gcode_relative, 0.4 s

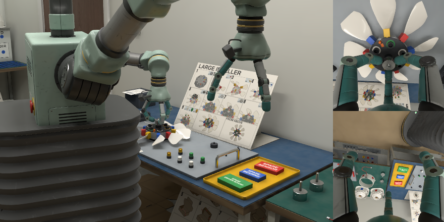R 389 -347 342, 0 0 -100, 0 100 0, 142, tips 0 -82 147, 71 41 147, -71 41 147. L 419 341 78, 0 0 -100, -82 57 0, 30, tips 0 23 132, 20 -12 132, -20 -11 133. Base. Camera -135 -1200 584, 34 90 -27, 93 -36 0

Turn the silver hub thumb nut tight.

T2 G91 G1 X-0.3 Y-0.5 Z-1.3 A0.0 B0.1 C-3.7 S9.6
T2 M100 (thumb) 0.0 -2.3 -1.1
T2 M100 (index) -5.8 3.6 -2.2
T2 M100 (middle) 4.6 2.5 -3.1
